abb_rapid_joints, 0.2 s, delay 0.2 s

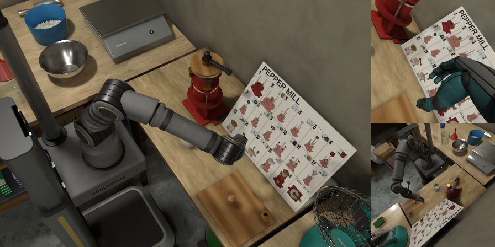R joints 73 23 21 91 33 64 -92, 390 -297 168, 1 2 -100, 91 41 2, 44, tips 12 11 105, 18 67 106, 3 67 105. Torso joints 571. Base. Camera -64 -731 1183, 31 49 -81, 85 -53 0
MoveAbsJ [73.1,23.1,20.9,90.8,32.9,64.1,-92.2], vmax, fine, tool0;
g_MoveTo 44.1;
Set_thumb [12.5,10.7,104.7];
Set_index [18.0,67.5,105.5];
Set_middle [3.0,67.2,105.4];
Set_torso [571.3];
Set_base [0.0,0.0,0.0];

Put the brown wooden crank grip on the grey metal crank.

MoveAbsJ [77.4,33.1,16.3,88.7,33.8,56.1,-96.5], vmax, fine, tool0;
g_MoveTo 44.4;
Set_thumb [12.3,10.7,104.7];
Set_index [18.0,67.7,105.5];
